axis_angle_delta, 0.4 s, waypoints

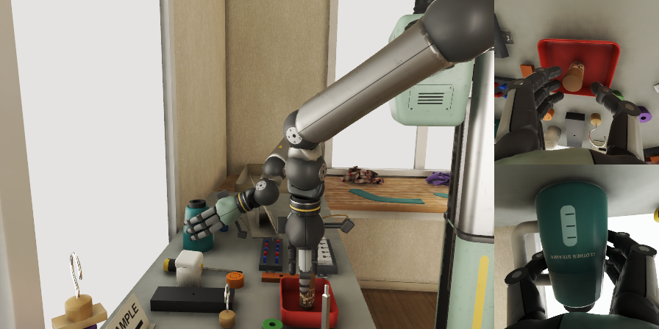R 665 200 71, 88 14 -45, -15 99 0, 72, tips 0 -47 145, 23 46 146, 0 43 147, -23 36 146. L 312 448 76, 1 -12 -99, -17 98 -12, 48, tips 0 32 145, 23 -31 146, 0 -34 147, -23 -28 146. Base. Camera 224 1163 436, 28 -95 -17, -96 -28 0

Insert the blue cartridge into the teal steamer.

right position: 0.0 0.0 -0.1; rotation: 0.02 -0.65 0.76 0.5; gripper: 5.7; thumb: 0.0 4.2 -1.1; index: 0.0 -3.0 -0.4; middle: 0.0 -2.8 -0.5; ring: 0.0 -1.9 -0.4
left position: 0.4 -0.3 2.2; rotation: 0.99 0.14 0.02 0.5; gripper: 4.7; thumb: 0.0 0.1 0.0; index: 0.0 0.0 0.0; middle: 0.0 0.3 0.0; ring: 0.0 -0.3 0.0
base: 0.0 0.0 0.0
